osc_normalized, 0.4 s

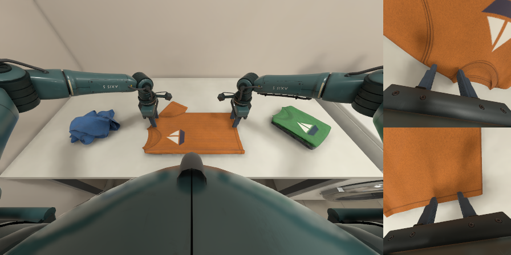R 518 -207 830, 0 -1 -100, 100 0 0, 46. L 519 179 832, 0 0 -100, -100 -1 0, 46. Base. Head 0 52. Camera 104 0 1307, 62 0 -79, 0 -100 0

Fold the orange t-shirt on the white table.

[-0.007, 0.005, -0.083, 0.000, 0.000, 0.000, 0.16, 0.000, -0.002, -0.090, 0.000, 0.000, 0.000, 0.16, 0.000, 0.000, 0.000, 0.000, 0.000]
